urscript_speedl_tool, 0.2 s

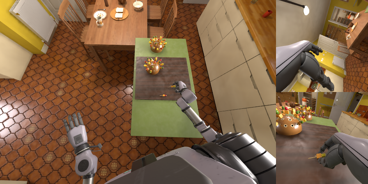R 322 784 312, -33 92 21, 40 -7 91, 0, tips 12 37 123, 21 59 125, 5 44 66, -12 41 58, -27 38 53. L -355 580 -4, -63 61 49, -1 62 -78, 96, tips 15 12 123, 26 -105 124, 5 -106 125, -16 -106 122, -40 -102 103. Base. Camera 840, 0 95 31, 100 0 0

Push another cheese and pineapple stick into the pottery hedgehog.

speedl(in_tool([0.123, 0.053, 0.008, -0.49, -0.42, -0.34]), a=5) # right
rq_move(255) # right
set_thumb([0.000, 0.000, 0.000]) # right
set_index([0.000, -0.002, -0.006]) # right
set_middle([0.000, 0.000, -0.007]) # right
set_ring([0.000, 0.000, 0.000]) # right
set_little([0.000, 0.003, -0.005]) # right
speedl(in_tool([0.000, 0.000, 0.000, 0.00, 0.00, 0.00]), a=5) # left
rq_move(0) # left
set_thumb([0.000, 0.000, 0.000]) # left
set_index([0.000, 0.000, 0.000]) # left
set_middle([0.000, 0.000, 0.000]) # left
set_ring([0.000, 0.000, 0.000]) # left
set_little([0.000, 0.000, 0.000]) # left
set_base([0.000, 0.000, 0.00])
